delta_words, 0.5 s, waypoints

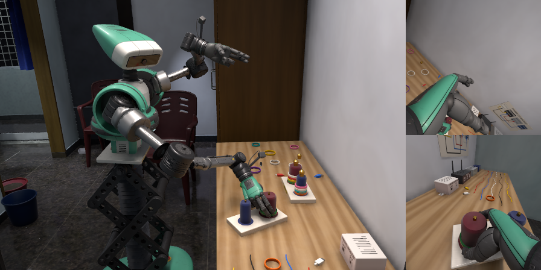R 228 696 1106, 52 85 -7, -2 -7 -100, 58, tips 17 11 125, 23 82 125, 6 87 125, -10 43 57, -22 41 52. L 118 131 1289, 46 20 -86, -83 -26 -50, 96, tips 15 12 123, 24 -105 124, 6 -106 125, -10 -40 66, -21 -39 60. Base. Camera 742, -1 33 94, 100 4 0

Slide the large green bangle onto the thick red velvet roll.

R down 8 close 16t500510499i500497500m500493499r500500500l500500500 L right 0 tipaway 0t500500500i500500500m500500500r500500500l500500500 B500500500
